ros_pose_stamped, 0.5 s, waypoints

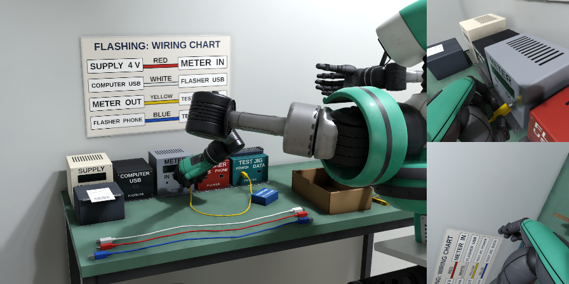R 502 5 377, 61 79 11, 75 -53 -39, 96, tips 15 -12 123, 21 106 124, 4 106 125, -13 107 122, -28 104 102. L 655 356 36, 46 -5 -89, -19 -98 -4, 2, tips 20 -34 107, 19 -56 108, 7 -46 62, -10 -44 56, -22 -42 51. Base. Camera -684 803 527, 90 -36 -25, -37 -93 0
right_pose: {position: {x: 0.5024, y: 0.0051, z: 0.3771}, orientation: {x: -0.646, y: -0.169, z: -0.590, w: 0.455}}
right_gripper: {position: 0.0960}
right_thumb: {thumb_x: 0.0149, thumb_y: -0.0120, thumb_z: 0.1231}
right_index: {index_x: 0.0211, index_y: 0.1056, index_z: 0.1242}
right_middle: {middle_x: 0.0039, middle_y: 0.1063, middle_z: 0.1253}
right_ring: {ring_x: -0.0126, ring_y: 0.1067, ring_z: 0.1216}
right_little: {little_x: -0.0281, little_y: 0.1044, little_z: 0.1022}
left_pose: {position: {x: 0.6554, y: 0.3562, z: 0.0356}, orientation: {x: 0.966, y: -0.097, z: 0.240, w: 0.002}}
left_gripper: {position: 0.0020}
left_thumb: {thumb_x: 0.0201, thumb_y: -0.0337, thumb_z: 0.1069}
left_index: {index_x: 0.0186, index_y: -0.0558, index_z: 0.1080}
left_middle: {middle_x: 0.0066, middle_y: -0.0457, middle_z: 0.0622}
left_ring: {ring_x: -0.0101, ring_y: -0.0436, ring_z: 0.0557}
left_little: {little_x: -0.0221, little_y: -0.0424, little_z: 0.0507}
base: {forward: 0.0000, left: 0.0000, turn_left: 0.000}

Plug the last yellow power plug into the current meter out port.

right_pose: {position: {x: 0.5029, y: 0.0052, z: 0.3768}, orientation: {x: -0.646, y: -0.169, z: -0.590, w: 0.454}}
left_pose: {position: {x: 0.6600, y: 0.3561, z: 0.0357}, orientation: {x: 0.966, y: -0.096, z: 0.239, w: 0.002}}
left_gripper: {position: 0.0000}
left_thumb: {thumb_x: 0.0231, thumb_y: -0.0592, thumb_z: 0.0904}
left_index: {index_x: 0.0237, index_y: -0.0344, index_z: 0.0910}
left_middle: {middle_x: 0.0066, middle_y: -0.0457, middle_z: 0.0623}
left_ring: {ring_x: -0.0104, ring_y: -0.0438, ring_z: 0.0553}
left_little: {little_x: -0.0216, little_y: -0.0424, little_z: 0.0508}
base: {forward: 0.0001, left: 0.0000, turn_left: 0.000}
